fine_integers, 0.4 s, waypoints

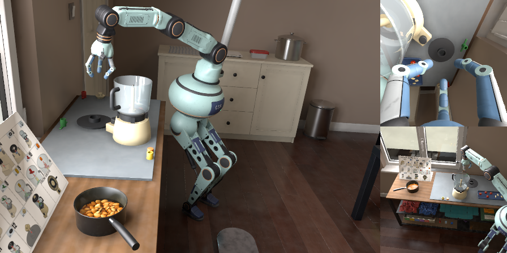R -200 -677 292, -23 2 -97, -92 -32 21, 49, tips 0 -33 147, 28 16 147, -28 16 147. Base. Camera 931 -1665 694, -50 77 -39, 82 57 9
-20033,-67718,29224,24411,-17565,-3035,4932,0,-3293,14651,2821,1624,14698,-2829,1600,14675,0,0,0

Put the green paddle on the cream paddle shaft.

-28310,-71210,21646,26784,-11006,-3323,4900,0,-3263,14725,2834,1620,14692,-2772,1572,14666,-3,5,-1
